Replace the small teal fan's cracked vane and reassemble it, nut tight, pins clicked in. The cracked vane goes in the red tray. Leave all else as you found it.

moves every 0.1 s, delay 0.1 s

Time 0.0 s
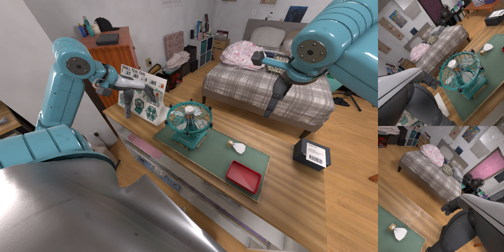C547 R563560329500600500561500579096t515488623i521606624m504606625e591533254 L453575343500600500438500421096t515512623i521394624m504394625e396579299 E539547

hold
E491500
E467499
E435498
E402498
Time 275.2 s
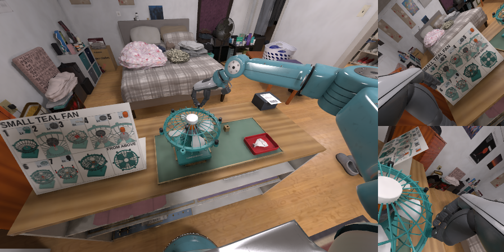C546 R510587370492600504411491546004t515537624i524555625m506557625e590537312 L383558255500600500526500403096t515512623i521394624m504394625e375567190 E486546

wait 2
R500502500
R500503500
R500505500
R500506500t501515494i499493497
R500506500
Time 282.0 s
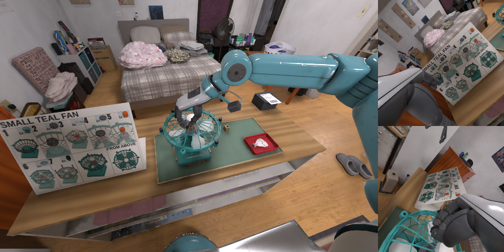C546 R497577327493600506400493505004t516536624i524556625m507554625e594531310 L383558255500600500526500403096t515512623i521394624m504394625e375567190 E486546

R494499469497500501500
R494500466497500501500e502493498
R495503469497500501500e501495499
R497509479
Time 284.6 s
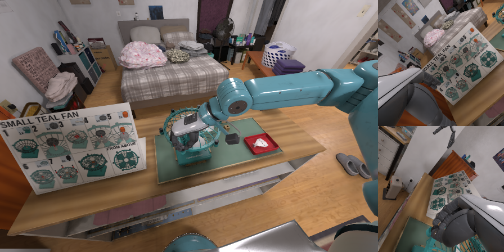C546 R494587311490600501401490505005t516536624i524556625m507555625e594534310 L383558255500600500526500403096t515512623i521394624m504394625e375567190 E486546

R501507500
R501508500
R501508499t502513495m499495498
R500506499500500499500
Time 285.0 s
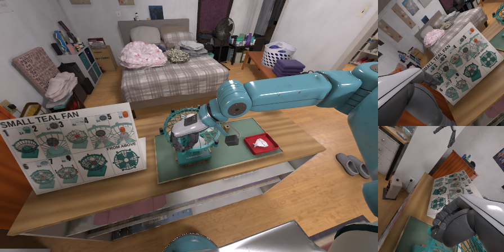C546 R494589311490600501401490505004t516536624i524556625m507555625e594535310 L383558255500600500526500403096t515512623i521394624m504394625e375567190 E486546

hold
R501503500
R501502500
Rt502512496i497491496
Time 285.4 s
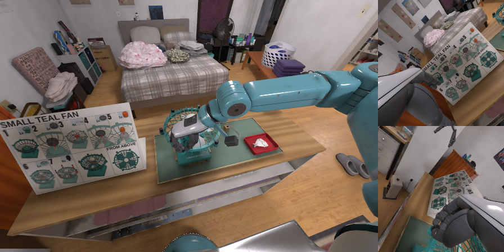C546 R494589311491600501401491505004t516537623i524556625m506555625e594535310 L383558255500600500526500403096t515512623i521394624m504394625e375567190 E486546

R500501499
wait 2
Rt501506498i499495498m500497499
Rt500501500i501500500m501500500
Rt500499500i500501500m500501500
Rt500499500i500502500m500502500
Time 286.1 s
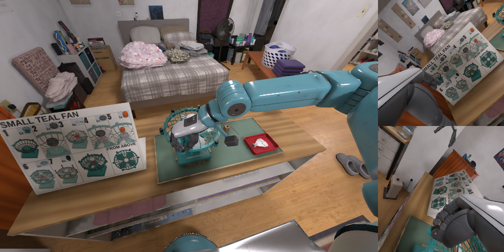C546 R494589311491600501401491505006t515536623i524557625m506555625e594535310 L383558255500600500526500403096t515512623i521394624m504394625e375567190 E486546

Rt500498500i499502500m499502500
Rt500497500i500503500m500503500
R500501500t500489500i500510500m500513500
Rt500481501i500515500m500521500
Rt500475500i500518500m500522500
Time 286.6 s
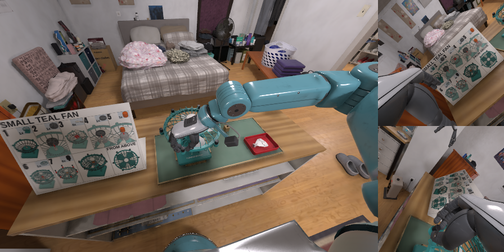C546 R494589310491600500401491505020t515529623i524565625m506564625e594535310 L383558255500600500526500403096t515512623i521394624m504394625e375567190 E486546

Rt500477500m500513500
Rt500483499
Rt500497500
R500495500t500507501
